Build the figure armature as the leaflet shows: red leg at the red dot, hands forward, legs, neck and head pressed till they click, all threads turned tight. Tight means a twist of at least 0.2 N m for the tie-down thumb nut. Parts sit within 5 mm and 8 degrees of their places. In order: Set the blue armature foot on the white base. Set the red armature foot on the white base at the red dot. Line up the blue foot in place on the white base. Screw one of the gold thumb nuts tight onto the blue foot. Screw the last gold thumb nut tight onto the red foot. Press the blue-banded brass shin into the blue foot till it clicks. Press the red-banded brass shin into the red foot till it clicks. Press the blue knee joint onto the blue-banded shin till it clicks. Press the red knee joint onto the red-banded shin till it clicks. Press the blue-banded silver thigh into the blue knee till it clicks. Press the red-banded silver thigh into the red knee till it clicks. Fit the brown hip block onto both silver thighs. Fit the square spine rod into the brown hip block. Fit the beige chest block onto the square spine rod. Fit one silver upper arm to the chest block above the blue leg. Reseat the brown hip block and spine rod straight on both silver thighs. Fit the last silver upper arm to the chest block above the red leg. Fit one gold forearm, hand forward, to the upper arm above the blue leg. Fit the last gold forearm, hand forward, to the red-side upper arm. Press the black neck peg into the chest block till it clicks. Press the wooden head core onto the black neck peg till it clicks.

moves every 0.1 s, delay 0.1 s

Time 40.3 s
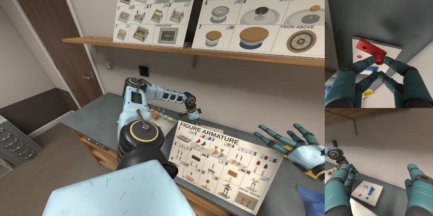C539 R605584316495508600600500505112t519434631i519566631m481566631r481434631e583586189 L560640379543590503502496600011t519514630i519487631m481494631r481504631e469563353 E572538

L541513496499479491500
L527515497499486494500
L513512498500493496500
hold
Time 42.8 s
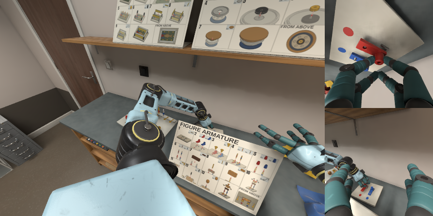C539 R605584316495508600600500505112t519434631i519566631m481566631r481434631e583586189 L578651379549586512472502596011t519514630i519487631m481494631r481504631e484569354 E572538

L499506498
L500505498
hold
hold
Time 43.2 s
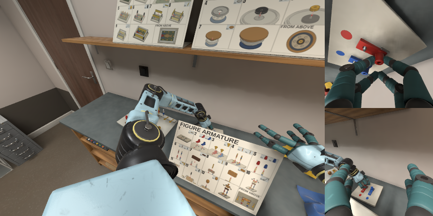C539 R605584316495508600600500505112t519434631i519566631m481566631r481434631e583586189 L578653379549586512472502596011t519514630i519487631m481494631r481504631e484570354 E572538

L499499499
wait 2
Lt500492497i500513494m500512494r500487493
Lt500499499i500502499m500502499r500498499
Lt500502500i500498500m500498500r500502500
Lt500504500i500496500m500496500r500504500
Lt500508501i500493500m500489500r500511500
Lt500521500i500479499m500477500r500526499
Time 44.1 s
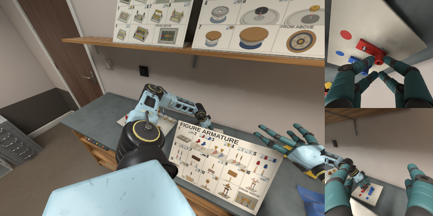C539 R605584316495508600600500505112t519434631i519566631m481566631r481434631e583586189 L578653379549586512472502596017t518517630i519484631m481490631r481507631e485570354 E572538

Lt500516500i500483500m500478500r500525500
Lt500510500i500488500m500483500
hold
hold
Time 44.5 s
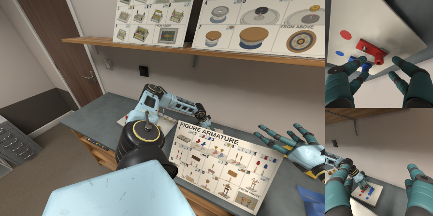C539 R605584316495508600600500505112t519434631i519566631m481566631r481434631e583586189 L578653379549586512472502596050t518534631i519467631m481469631r481531631e485570354 E572538

L499496499
L499488499r500501500
L503478497500500502500
L513468493501499506500e512492501
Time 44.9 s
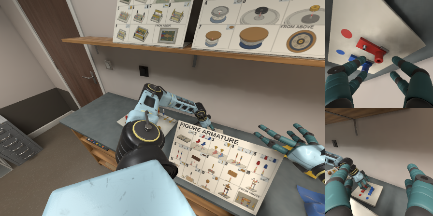C539 R605584316495508600600500505112t519434631i519566631m481566631r481434631e583586189 L578651379549586513472502596050t518534631i519467631m481467631r481533631e484570354 E572538

L526468489502499511500
L539479485503499516500
L541494484503499517500
L530508487503499513500
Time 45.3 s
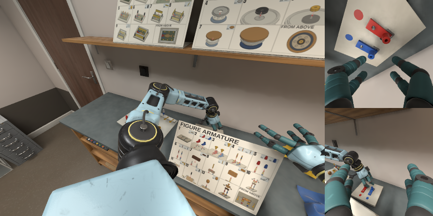C539 R605584316495508600600500505112t519434631i519566631m481566631r481434631e583586189 L587643376537592514471497596050t518534631i519467631m481467631r481533631e492568354 E572538

L516514492502499507500
hold
hold
hold
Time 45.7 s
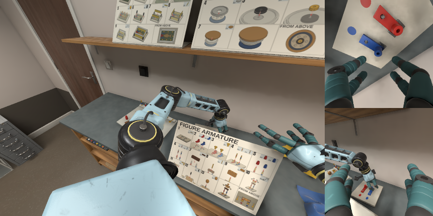C539 R605584317495508600600500505112t519434631i519566631m481566631r481434631e582586189 L592647374529594516471492595051t518534631i519467631m481467631r481533631e504571351 E572538

L499500498
hold
hold
hold
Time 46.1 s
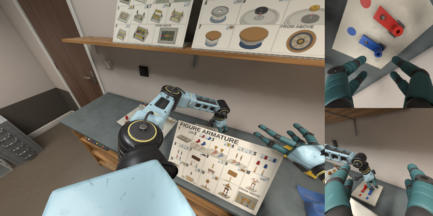C539 R605584316495508600600500505112t519434631i519566631m481566631r481434631e583586189 L592647374529594517471492595051t518534631i519467631m481467631r481533631e504571351 E572538

L499503499499500499500t500495500i500505500m500505500r500495500
L499507499
L499511499499499499500t500495500i500505500m500505500r500495500
L499512498t500495500i500505500m500505500r500494500
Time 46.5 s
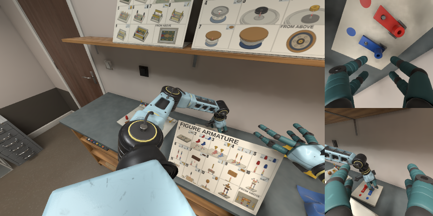C539 R605584317495508600600500505112t519434631i519566631m481566631r481434631e583586189 L592649374529594516471493595043t518530631i519470631m481470631r481530631e505571351 E572538

L500510498t500495500i500505500m500505500r500494500
L499507498t500495500i500505500m500505500r500494500
L499504499t500495500i500505500m500506500r500494500
Lt500495500i500505500m500506500r500494500
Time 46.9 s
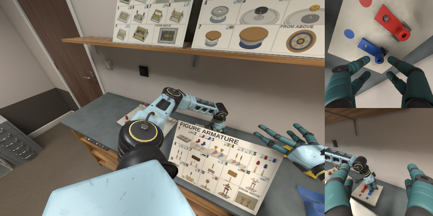C539 R605584316495508600600500505112t519434631i519566631m481566631r481434631e583586189 L592652374529594515470494595033t518524631i519475631m481475631r481524631e505573350 E572538

Lt500495500i500505500m500506500r500494500
Lt500495500i500505500m500506500r500494500
Lt500495500i500505500m500506500r500494500
Lt500495500i500505500m500506500r500494500
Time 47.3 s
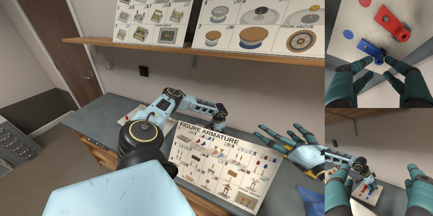C539 R605584316495508600600500505112t519434631i519566631m481566631r481434631e583586189 L593653374529594516470494595021t518518631i519481631m481482631r481517631e506573350 E572538

Lt500495500i500505500m500506500r500494500
Lt500495500i500505500m500506500r500494500
Lt500500499i500501500m500506500r500494500
Lt500501500m500506500r500494500
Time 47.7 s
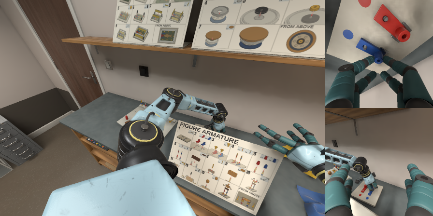C539 R605584316495508600600500505112t519434631i519566631m481566631r481434631e583586189 L593653374529594516470494595014t518514632i519484632m481488631r481510631e506573350 E572538

Lm500506500r500494500
Lt500498499i500503499m500502499r500498499
Lt500492497i500510496m500508495r500492495
Lt500487495i500518493m500515491r500485491
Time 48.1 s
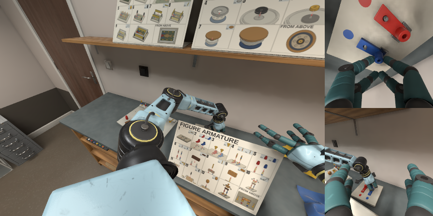C539 R605584316495508600600500505112t519434631i519566631m481566631r481434631e583586189 L593653374529594516470494595015t518516631i519484631m481492631r481506632e506573350 E572538

Lt500485494i500522490m500519489r500481489
Lt500487494
L499499498499501499500
L499499499498502499500
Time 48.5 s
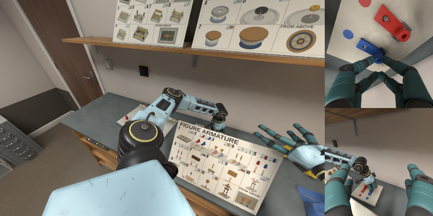C539 R605584316495508600600500505112t519434631i519566631m481566631r481434631e583586189 L593653374530594515470494595011t518513630i519486631m481494630r481505630e506573350 E572538

L498500499497502499500
L498500499498502499500
L499500499
L499500499
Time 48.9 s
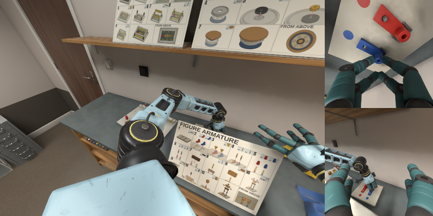C539 R605584316495508600600500505112t519434631i519566631m481566631r481434631e583586189 L592653374531594512472497596011t518513630i519486631m481494630r481505630e505573350 E572538

hold
hold
hold
Lt500490496i500516493m500514493r500486492
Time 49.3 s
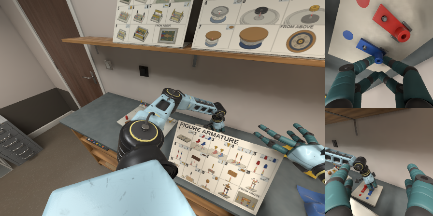C538 R605584317495508600600500505112t519434631i519566631m481566631r481434631e583586189 L593653374531594512473497596011t518513630i519486631m481494630r481505630e505574350 E572538

Lt500497499i500506498m500505498r500495498
Lt500501500i500499500m500499500r500501500
Lt500503500i500497500m500497500r500503500
Lt500505500i500495500m500495500r500505500
Lt500518500i500483499m500480500r500522500
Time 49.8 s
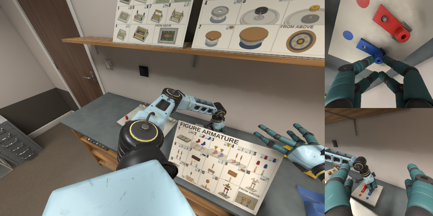C538 R605584317495508600600500505112t519434631i519566631m481566631r481434631e583586189 L592653374531594512473497596015t518515630i519484631m481492630r481507630e505574350 E572538

Lt500524501i500477500m500472501r500529501
Lt500517501i500482500r500526501
Lt500508500m500484500r500516500
hold
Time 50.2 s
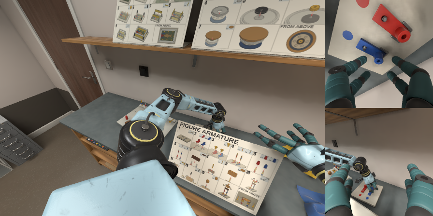C539 R605584316495508600600500505112t519434631i519566631m481566631r481434631e583586189 L592653374531594512473497596054t518536631i519466631m481470631r481530632e505574350 E572538

hold
L499499499499500500500
L499497498r500501500
L499490498
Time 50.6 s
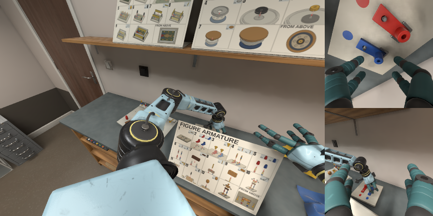C539 R605584316495508600600500505112t519434631i519566631m481566631r481434631e583586189 L592653374531594512473497596059t518537631i519462631m481463631r481537631e505574350 E572538

L496482499
L483475501500496500500
L466472503499493501500
L448477506497489502500
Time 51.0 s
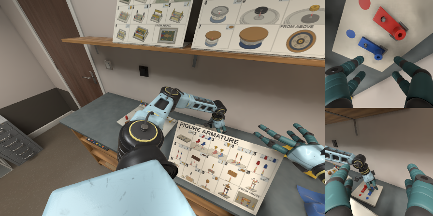C539 R605584316495508600600500505112t519434631i519566631m481566631r481434631e583586189 L591649374531594511471498596059t518537631i519462631m481463631r481537631e502572351 E572538

L435485509496486503500
L428493510496484503500
L424498511496483503500
L423500511497482503500
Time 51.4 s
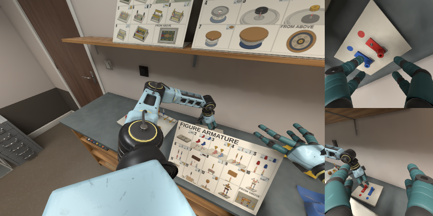C539 R605584316495508600600500505112t519434631i519566631m481566631r481434631e583586189 L571643377527595513457500590059t518537631i519462631m481463631r481537631e485567354 E572538

L422501510497482504500
L422501510497482504500
L422501510497482503500e450487484
L422501511497482503500e451488481
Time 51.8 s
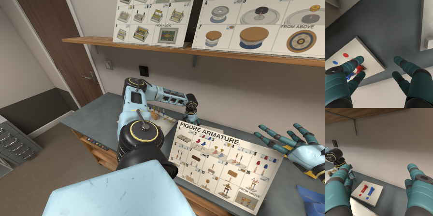C539 R605584316495508600600500505112t519434631i519566631m481566631r481434631e583586189 L545643381521597515439501580059t518537631i519462631m481463631r481537631e465561352 E572538

L422501511497482503500e455488478
L423502511498483503500e461488478
L425504510498483503500e465488477
L431507509499484502500e470491478
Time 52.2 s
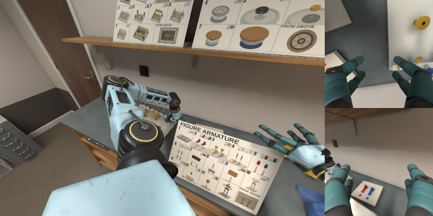C539 R605584316495508600600500505112t519434631i519566631m481566631r481434631e583586189 L519644385515598516424501565059t518537631i519462631m481463631r481537631e449557344 E572538

L439511508499486502500
L455515506500489502500
L470516503500493502500
L485511501
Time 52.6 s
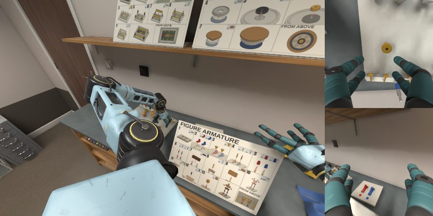C538 R606584316495508600600500505112t519434631i519566631m481566631r481434631e583586189 L498647389511598517414501551059t518537631i519462631m481463631r481537631e441554338 E572538

hold
L498501499
hold
hold
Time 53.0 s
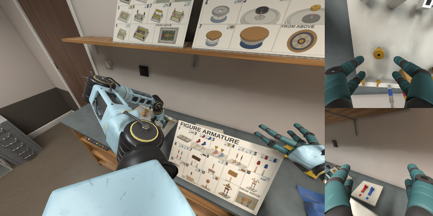C539 R606584316495508600600500505112t519434631i519566631m481566631r481434631e583586189 L494650389509598517413500549059t518537631i519462631m481463631r481537631e440554337 E572538

L500504499t500495500i500505500m500505500r500495500
L500508500
L500511500t500495500i500505500m500505500
L500511500t500495500i500505500m500505500r500495500
L499510498t500495500i500505500m500505500r500495500
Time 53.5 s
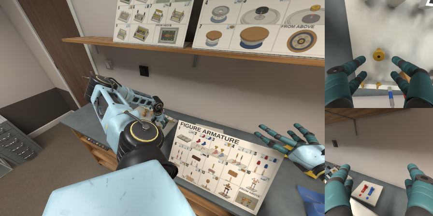C539 R606584316495508600600500505112t519434631i519566631m481566631r481434631e583586189 L494653389509598517413500549051t518533631i519466631m481467631r481534631e442554339 E572538

L499508498t500495500i500505500m500505500r500495500
Lt500495500i500505500m500505500r500495500
Lt500495500i500505500m500505500r500494500
Lt500495500i500505500m500505500r500494500
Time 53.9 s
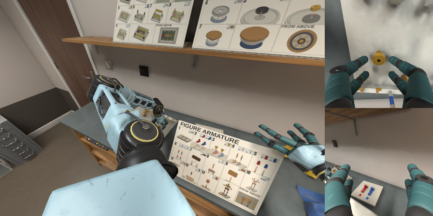C539 R605584316495508600600500505112t519434631i519566631m481566631r481434631e583586189 L494656389509598517413500549040t518527631i519471631m481472631r481529631e443555340 E572538

Lt500495500i500505500m500505500r500494500
Lt500495500i500505500m500505500r500494500
Lt500495500i500505500m500505500r500494500
Lt500495500i500505500m500505500r500494500
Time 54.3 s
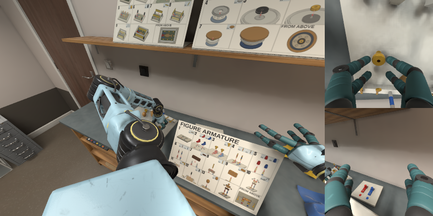C539 R606584316495508600600500505112t519434631i519566631m481566631r481434631e583586189 L494656389509598517413500549029t518521631i519477631m481477631r481522631e443555340 E572538

Lt500495500i500505500m500505500r500494500
Lt500501500i500501500m500505500r500494500
Lt500501500m500505500r500494500
Li500500499m500505500r500494499
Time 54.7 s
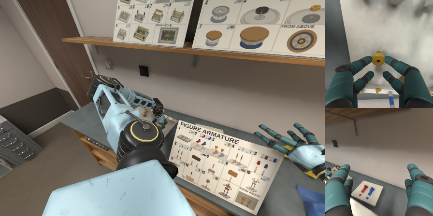C539 R606584316495508600600500505112t519434631i519566631m481566631r481434631e583586189 L494656389509598517413500549023t518518632i519479632m481483631r481515631e443555340 E572538

Lm500505500r500494500
Lm500505500r500495500
Lm500505500r500495500
Lm500505500r500495500
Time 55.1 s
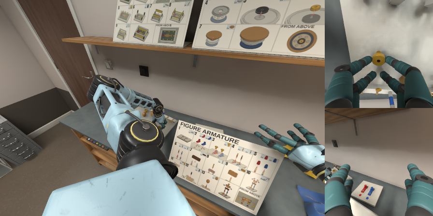C539 R606584316495508600600500505112t519434631i519566631m481566631r481434631e583586189 L494656389509598517413500549025t518520631i519479631m481488631r481509631e443555340 E572538

Lm500505500
Lm500505500
Lt500494498i500507498m500507497r500493497
Lt500485494i500521492m500519489r500480488
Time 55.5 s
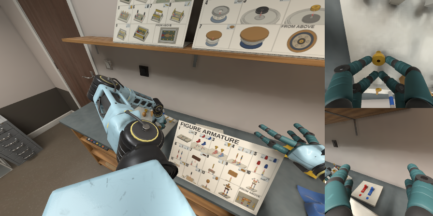C539 R606584316495508600600500505112t519434631i519566631m481566631r481434631e583586189 L494656389509598517413500549025t518520631i519479631m481492632r481506632e443555340 E572538

Lt500477489i500532484m500530479r500469478
L501495498t500477489i500535482m500531477r500467476
L503487498i500535481r500468476
L512480496499502500500
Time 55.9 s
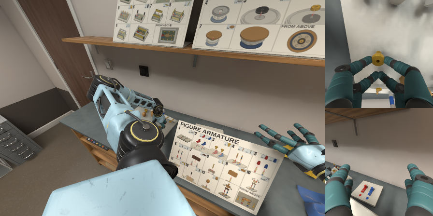C539 R606584316495508600600500505112t519434631i519566631m481566631r481434631e583586189 L494655389509598517413500549019t518516630i519480630m481495630r481504631e443555340 E572538

L527476492499505500500
L544477488499508500500
L557481485500510500500e520509515
L566486484500511500500e528514520
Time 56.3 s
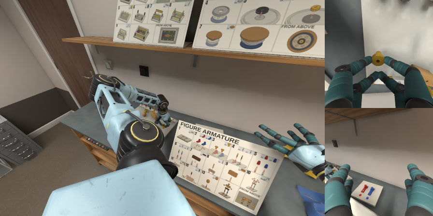C538 R606584316495508600600500505112t519434631i519566631m481566631r481434631e584586189 L505648387510598516416500554019t518516630i519480630m481495630r481504631e444554340 E572538

L570490483500512500500
L572491482500512500500
L572492481500513500500
L572492481500512499500
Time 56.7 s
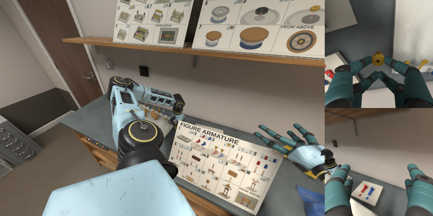C539 R605584316495508600600500505112t519434631i519566631m481566631r481434631e583586189 L528645381511598514424499565019t518516630i519480630m481495630r481504631e455559347 E572538

L573492481500513499500
L573493481500512499500
L572493481500513499500
L571493481501512499500
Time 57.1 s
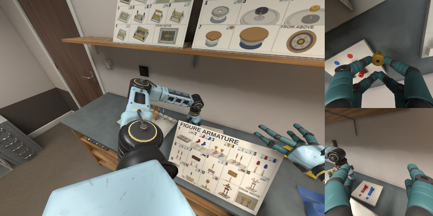C539 R605584316495508600600500505112t519434631i519566631m481566631r481434631e583586189 L554643376513598512435500576019t518516630i519480630m481495630r481504631e472564353 E572538

L570494482501512499500
L567497483501511499500
L562502484501511499500e558508489
L550507486501509499500
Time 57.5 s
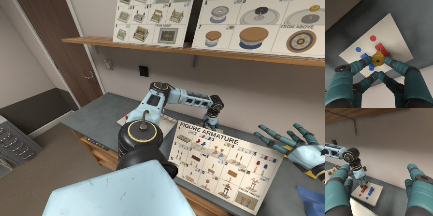C539 R605584316495508600600500505112t519434631i519566631m481566631r481434631e583586189 L578642370515598510446500584019t518516630i519480630m481495630r481504631e493568353 E572538

L534511490501506499500t500480491i500535480
L518511494501503499500
hold
hold
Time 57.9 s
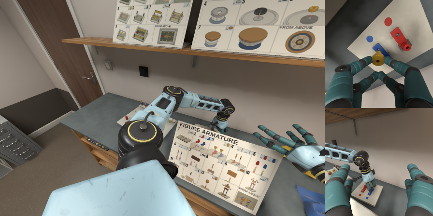C538 R605585317495508600600500505112t519434631i519566631m481566631r481434631e582586189 L589646367516598509452500588019t518516630i519481630m481495630r481504631e506571350 E572538

L499500499
hold
hold
L499499499
L498500500499500498500
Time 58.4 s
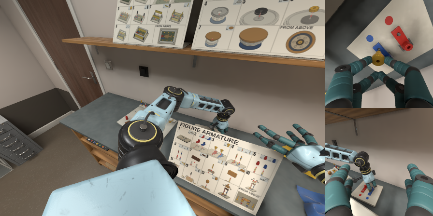C539 R605585316495508600600500505112t519434631i519566631m481566631r481434631e583586189 L590647367517598509452500588019t518516630i519481630m481495630r481504631e507571350 E572538

L497501500
L497503500499500498500
L498504499
L498505499
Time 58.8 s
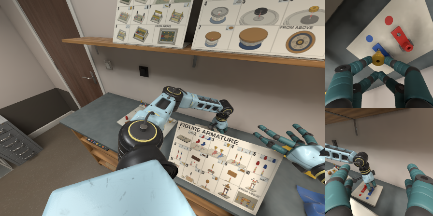C539 R605585317495508600600500505112t519434631i519566631m481566631r481434631e583586189 L589647367518598508452502588019t518516630i519481630m481495630r481504631e506571350 E572538

L499506499
L499506499
L499505498
L499503498
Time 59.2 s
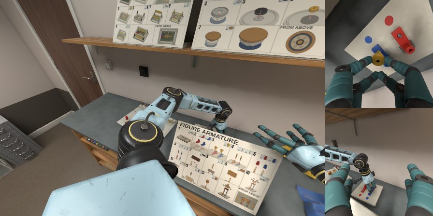C539 R605585316495508600600500505112t519434631i519566631m481566631r481434631e583586189 L589650368519598508452502588019t518516630i519481630m481495630r481504631e506572350 E572538

hold
hold
hold
L500500497500514500500
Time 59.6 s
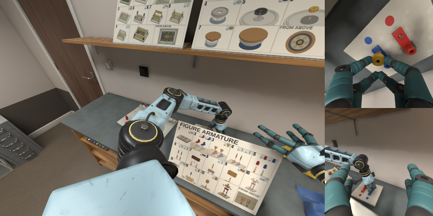C538 R605585317495508600600500505112t519434631i519566631m481566631r481434631e583586189 L589651368519598508452502588019t518516630i519481630m481495630r481504631e507573350 E572538

L501500495500529500500
L501500493500548500500
L500500491500561500500
L499500490499569500500
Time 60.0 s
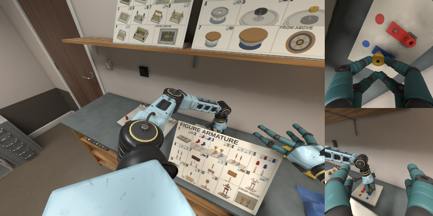C538 R605585317495508600600500505112t519434631i519566631m481566631r481434631e583586189 L590651366520598500487502599019t518516630i519481630m481495630r481504631e507573350 E572538

L497500490499572499500
L495499490499573499500
L494499491500573499500
L492500493500574499500
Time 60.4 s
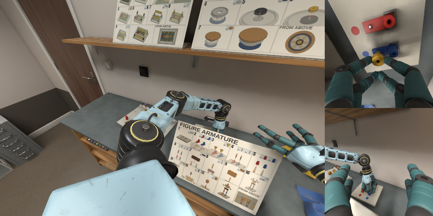C538 R605585317495508600600500505112t519434631i519566631m481566631r481434631e583586189 L589651363513598485566503575019t518516630i519481630m481495630r481504631e510575348 E572538

L491500494500574500500
L491500496500574500500
L490500498500573500500
L490499500500573500500
